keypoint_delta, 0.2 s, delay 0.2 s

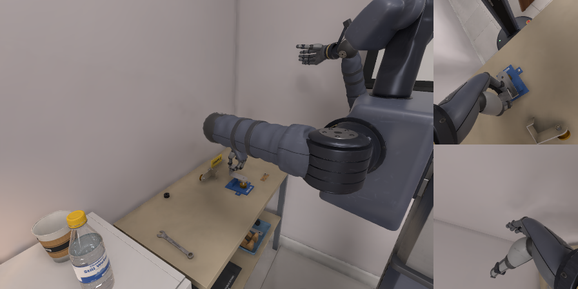R 394 -8 1093, -86 -6 50, 47 26 84, 96, tips 15 -12 123, 21 106 124, 4 106 125, -13 107 122, -28 104 102. L 67 505 896, -33 90 29, -77 -43 47, 1, tips 15 -39 124, 24 -55 125, 7 -54 125, -10 -43 56, -22 -42 51. Base. Camera 603, -1 39 92, 100 1 0

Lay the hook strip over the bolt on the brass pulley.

R500500500 L500505500503502498496498502t503488496i499505498m499505498r500500500l500500500 B500500500
